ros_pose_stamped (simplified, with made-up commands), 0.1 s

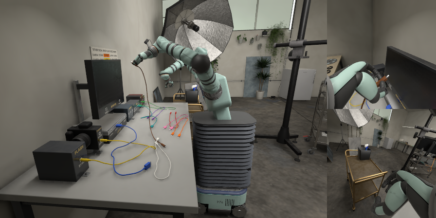R 441 -409 143, 28 -41 -87, -82 -57 0, 16, tips 14 20 91, 14 59 92, 6 37 62. L 564 389 396, 74 -7 -67, -9 -100 0, 0, tips 15 -35 89, 15 -52 91, 5 -38 53. Base. Camera 292 1363 423, 11 -96 -27, -99 -11 -2
right_pose: {position: {x: 0.4412, y: -0.4089, z: 0.1432}, orientation: {x: 0.856, y: -0.448, z: 0.229, w: 0.121}}
right_gripper: {position: 0.0156}
right_thumb: {thumb_x: 0.0136, thumb_y: 0.0198, thumb_z: 0.0907}
right_index: {index_x: 0.0140, index_y: 0.0589, index_z: 0.0915}
right_middle: {middle_x: 0.0055, middle_y: 0.0370, middle_z: 0.0622}
left_pose: {position: {x: 0.5636, y: 0.3886, z: 0.3961}, orientation: {x: 0.913, y: -0.042, z: 0.406, w: 0.018}}
left_gripper: {position: 0.0000}
left_thumb: {thumb_x: 0.0148, thumb_y: -0.0349, thumb_z: 0.0894}
left_index: {index_x: 0.0149, index_y: -0.0519, index_z: 0.0912}
left_middle: {middle_x: 0.0052, middle_y: -0.0384, middle_z: 0.0525}
base: {forward: 0.0000, left: 0.0000, turn_left: 0.000}

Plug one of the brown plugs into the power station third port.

right_pose: {position: {x: 0.4412, y: -0.4092, z: 0.1430}, orientation: {x: 0.856, y: -0.448, z: 0.228, w: 0.121}}
right_gripper: {position: 0.0161}
right_thumb: {thumb_x: 0.0136, thumb_y: 0.0197, thumb_z: 0.0907}
right_index: {index_x: 0.0139, index_y: 0.0587, index_z: 0.0914}
right_middle: {middle_x: 0.0056, middle_y: 0.0370, middle_z: 0.0623}
left_pose: {position: {x: 0.5690, y: 0.3937, z: 0.4098}, orientation: {x: 0.905, y: -0.071, z: 0.419, w: 0.033}}
left_thumb: {thumb_x: 0.0190, thumb_y: -0.0543, thumb_z: 0.0750}
left_index: {index_x: 0.0198, index_y: -0.0316, index_z: 0.0764}
left_middle: {middle_x: 0.0052, middle_y: -0.0384, middle_z: 0.0526}
